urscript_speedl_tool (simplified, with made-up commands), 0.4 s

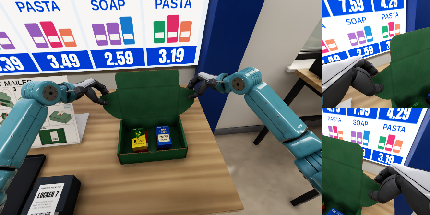R 118 402 499, -54 84 7, -9 -14 99, 16, tips 16 31 124, 21 61 125, 4 63 125. L -216 404 466, 52 84 17, 10 14 -98, 18, tips 15 -30 124, 21 -63 125, 4 -64 125. Base. Head -13 44. Camera 611, 0 69 72, 100 0 0

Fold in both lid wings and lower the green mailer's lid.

right: speedl(in_tool([0.000, 0.000, 0.000, 0.00, 0.00, 0.00]), a=5)
right: rq_move(231)
right: set_thumb([0.000, -0.002, 0.004])
right: set_index([0.000, -0.003, 0.003])
right: set_middle([0.000, -0.009, 0.003])
left: speedl(in_tool([0.000, 0.000, 0.000, 0.00, 0.00, 0.00]), a=5)
left: rq_move(224)
left: set_thumb([0.001, -0.009, 0.000])
left: set_index([0.000, 0.012, 0.001])
left: set_middle([0.000, 0.014, 0.000])
set_base([0.000, 0.000, 0.000])
set_head([0.00, 0.00])
